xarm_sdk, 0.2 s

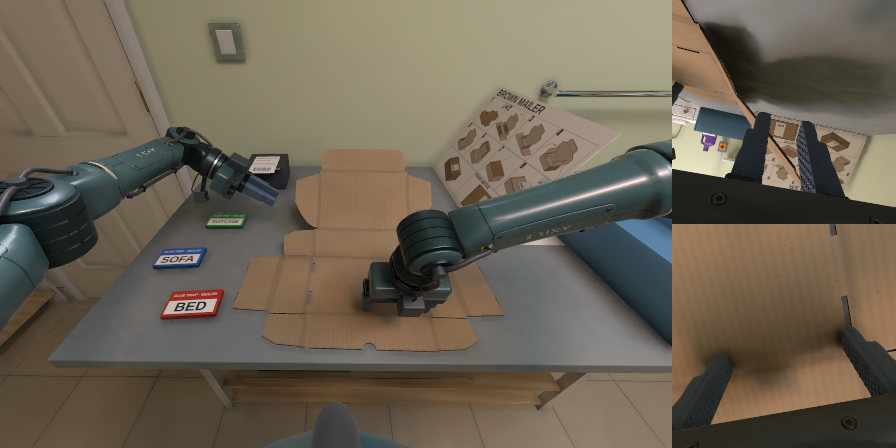R 395 -107 17, 28 -1 -96, -2 -100 0, 94. L 637 151 95, -2 -82 -57, 100 -2 -1, 24. Base. Head 0 38. Camera 114 0 416, 79 0 -61, 0 -100 0
right.set_servo_cartesian([395.3, -106.7, 16.9, 179.9, -16.0, -1.2])
right.set_gripper_position(728)
left.set_servo_cartesian([637.4, 150.8, 95.0, -179.0, 55.3, 89.8])
left.set_gripper_position(186)
base.move(0.0, 0.0, 0.0)
head.move(0.0, 37.7)

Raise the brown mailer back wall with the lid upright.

right.set_servo_cartesian([394.4, -107.8, 4.5, 178.8, -15.1, -0.9])
right.set_gripper_position(734)
left.set_servo_cartesian([638.7, 150.7, 93.9, -178.7, 55.3, 90.0])
base.move(0.0, 0.1, 0.0)
